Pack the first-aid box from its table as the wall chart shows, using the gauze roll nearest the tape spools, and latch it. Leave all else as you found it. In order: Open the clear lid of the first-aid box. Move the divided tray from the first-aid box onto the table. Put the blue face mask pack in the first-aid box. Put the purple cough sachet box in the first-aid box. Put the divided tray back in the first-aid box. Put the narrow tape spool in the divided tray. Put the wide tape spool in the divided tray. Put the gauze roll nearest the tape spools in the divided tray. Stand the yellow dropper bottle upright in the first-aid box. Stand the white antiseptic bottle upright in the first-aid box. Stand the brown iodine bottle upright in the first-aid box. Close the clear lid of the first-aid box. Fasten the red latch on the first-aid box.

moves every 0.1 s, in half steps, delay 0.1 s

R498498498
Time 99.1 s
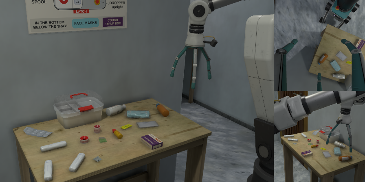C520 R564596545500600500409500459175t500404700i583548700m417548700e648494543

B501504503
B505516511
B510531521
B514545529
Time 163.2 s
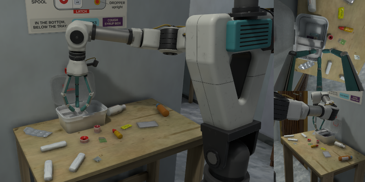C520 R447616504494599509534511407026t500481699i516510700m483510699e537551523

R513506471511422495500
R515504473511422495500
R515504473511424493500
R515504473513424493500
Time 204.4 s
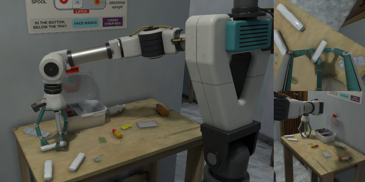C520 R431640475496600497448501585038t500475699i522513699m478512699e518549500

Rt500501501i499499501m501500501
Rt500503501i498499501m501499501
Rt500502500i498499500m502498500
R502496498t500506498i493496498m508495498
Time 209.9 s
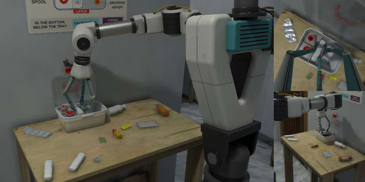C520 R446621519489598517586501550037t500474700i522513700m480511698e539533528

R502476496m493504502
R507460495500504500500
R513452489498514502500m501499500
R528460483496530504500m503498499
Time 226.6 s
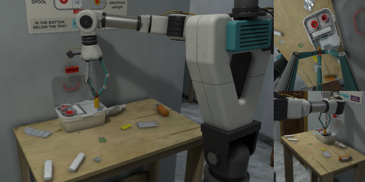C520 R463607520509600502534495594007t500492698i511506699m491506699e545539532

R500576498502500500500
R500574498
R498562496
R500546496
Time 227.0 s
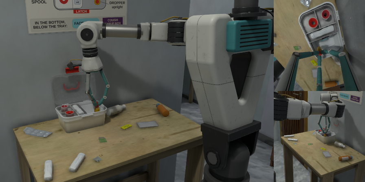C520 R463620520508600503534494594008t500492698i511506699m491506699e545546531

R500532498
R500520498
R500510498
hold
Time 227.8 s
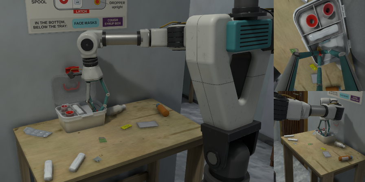C520 R463627520508600503534494594008t500492699i510506699m491506699e545549531

Rt500500499i501500500m499500500
R500500498500504500500t500499500
R498498498t500498500i501501500m499501500
R498488498500500500500t500498500i502501500m499501500
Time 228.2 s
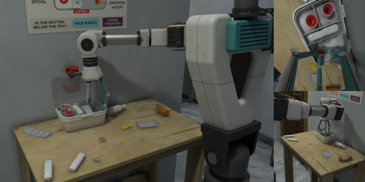C520 R463627520508600503535494594011t500491698i512507699m489506700e545549531

R498474498t500496500i503502500m497502500
R500454498t500496500m497502500
R504436500502506500500t500496501i501500500
R507436507504520500500i499500500
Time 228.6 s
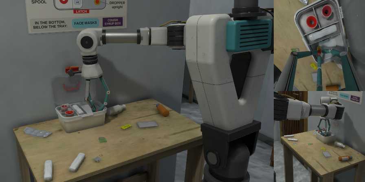C520 R463622520508600503535494594019t500486699i515509699m486508700e545545531

R511448513508540503500t500498500i499500500
R516470520508558503500t500499500
R518484524510570505500
R522496526510576505500
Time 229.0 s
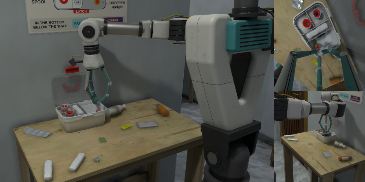C520 R465614523507600505557492582020t500484699i514509699m486509700e548542534

R521502528512578505500e521514512
R521506528512578505500
R521508528512578505500
R521508528511578507500
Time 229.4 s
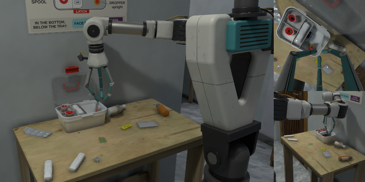C520 R468615529507599508588490547020t500484699i514509699m486509700e552544536

R521508528511578507500
R521508528511578509500
R522508526511578509500
R521508528511578509500
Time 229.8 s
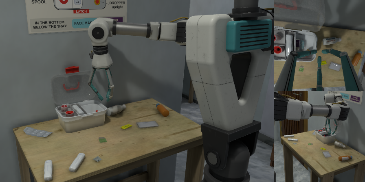C520 R472616534507599511600493502020t500484699i514509699m486509700e556546538

R522508526511578511500
R521508528509580511500
R521508528509580511500
R521508528509578511500
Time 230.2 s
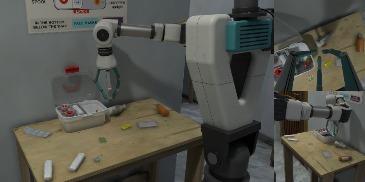C520 R475618539506599514592500461020t500484699i514509699m486509700e560547540

R521508528511578513500
R521508528511578513500
R521506528511578513500
R521506528511578513500
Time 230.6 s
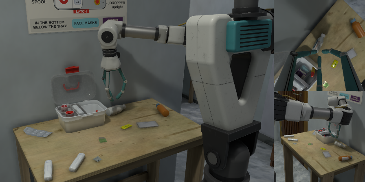C520 R480620545506598517560510420020t500484699i514509699m486509700e565550542

R520508526509578515500
R521508528508578517500
R521508528508578517500
R521508528510576517500
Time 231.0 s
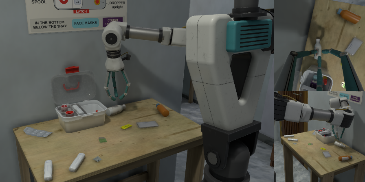C520 R483621551505598519516518403020t500484699i514509699m486509700e569553543

R522508526510576517500
R521508528510576517500
R521506528508578519500
R519508528508574519500
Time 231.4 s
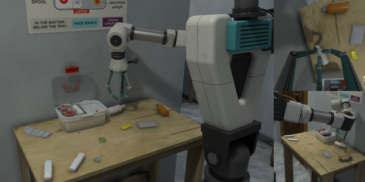C520 R487623556504597523470523407020t500484699i514509699m486509700e574556543

R520508526506570517500
R514504519507558515500
R513504513505542511500
R507500507503524506500
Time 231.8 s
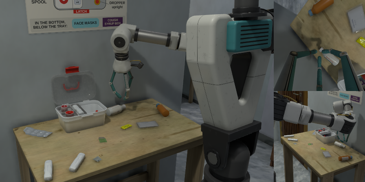C520 R490625560504597524437521425020t500484699i514509699m486509700e576558543

hold
hold
hold
R500508498500502500500t500496500i504502500m496502499
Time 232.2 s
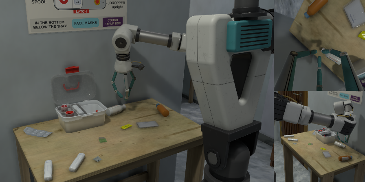C520 R491625562504597525429520433020t500484699i514509699m486509700e577559543

R500518500t500490500i509505500m492504499
R500530500502502500500t500488500i510506500m490505500
R498534500502502500500
R500538498t500497500
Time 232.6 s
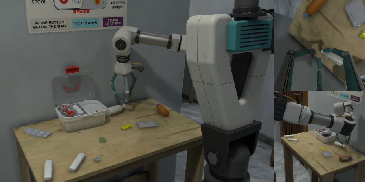C520 R491628562504597525428520434042t500472699i523514699m477513699e577561543

R500536498i501500500
R500534498
R500528498
R500518498
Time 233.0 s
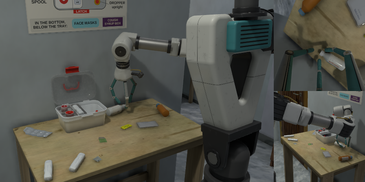C520 R491634562504597526428521434045t500471699i525514699m475514699e577563542

R500508498
hold
hold
hold
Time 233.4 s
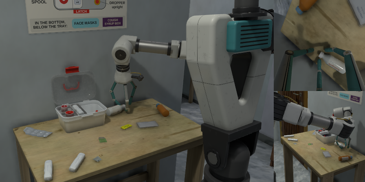C520 R491637562504597526428521434045t500471699i525514699m475514699e577564542

Ri497498501m503498501
hold
hold
Ri497498501m503499501
Rm503499501
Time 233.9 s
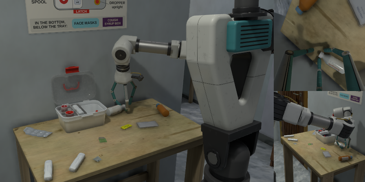C520 R491637562504597526428521434040t500471699i522512701m479512701e577564542

Ri497498501m504498501
Ri496498500m504497500
Ri495497500m505497499
Ri495497499m505497499
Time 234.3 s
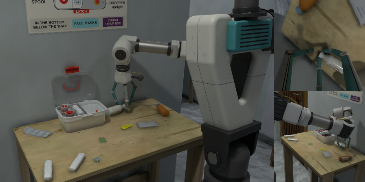C520 R491637562504597526428521434033t500471699i518510701m483510701e577564542

Ri495497499m505497499
Ri494497499m505497499
Ri494498499m505499499
Ri495500499
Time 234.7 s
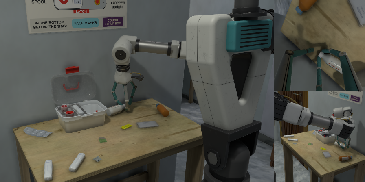C520 R491637562504597526428521434029t500471699i516507701m485507701e577564542

R498496498
R496486498500496500500
R490472495500490500500
R484460496500480500500
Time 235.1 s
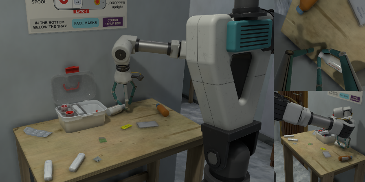C520 R490635562504597526429521433029t500471699i515508701m485508701e577563542

R478456498500472498500
R470458499498462498500
R464458499498454498500
R460462496498448498500
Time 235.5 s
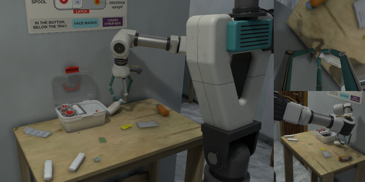C520 R485629562499597525444521419029t500471699i516508701m485508701e575559543

R458464494500446496500
R459468490500444496500
R461472486500444496500
R466474481500444496500
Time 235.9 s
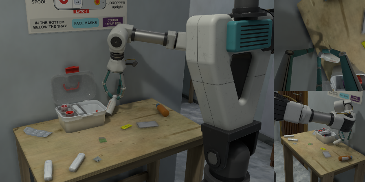C520 R479624561494597524470521407029t500471699i515508701m485508701e573556543

R468474475504446496500
R471478467506446497500
R475480464511448495500
R482482458515452495500
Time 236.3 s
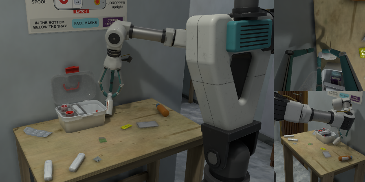C520 R473620556488596524506525403029t500471699i515508701m485508701e570553543

R488484457518456498500
R496488453522462500500
R503492452526470500500
R507494452528480503500
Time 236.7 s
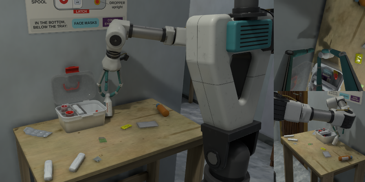C520 R471618550482593533529536411029t500471699i515508701m485507701e571551543

R507496452530488503500
R508500455532494505500
R508502457532496505500
R507502465526498504500
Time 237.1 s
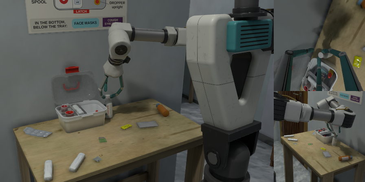C520 R472617543478585548533553422029t500471699i515508701m485507701e570551543

R504502474518500504500
R503500486510502503500
hold
R500500496502500500500
